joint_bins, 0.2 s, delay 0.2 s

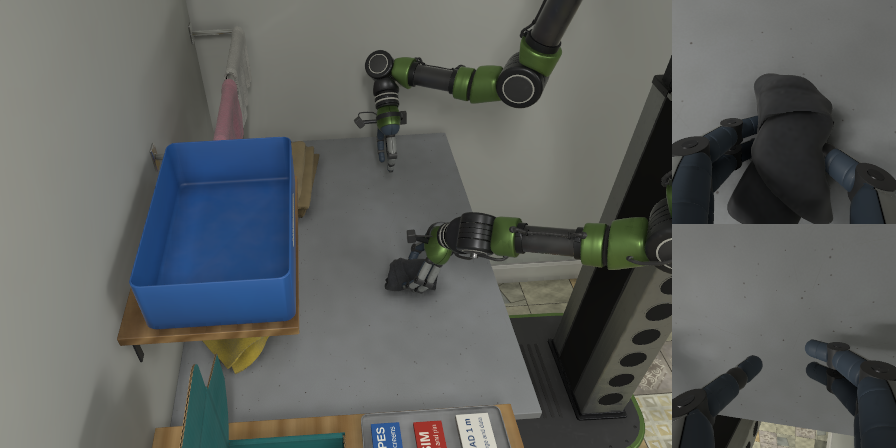R joints 29 6 83 44 -115 66, 438 -316 97, -2 17 -98, 9 -98 -17, 39, tips 0 -29 145, 12 28 146, -12 28 146. L joints -29 -14 88 39 -36 84, 424 20 22, 50 0 -87, 0 -100 0, 32, tips 0 23 145, 12 -26 146, -12 -27 146. Torso joints 717. Base. Camera 599 876 1001, -1 -73 -68, -100 4 -3

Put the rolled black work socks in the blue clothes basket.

128 128 128 128 128 128 80 128 128 128 128 128 128 128 128 128 129 126 139 123 121 134 57 128 128 128 128 129 129 128 128 128 128 128 128 128
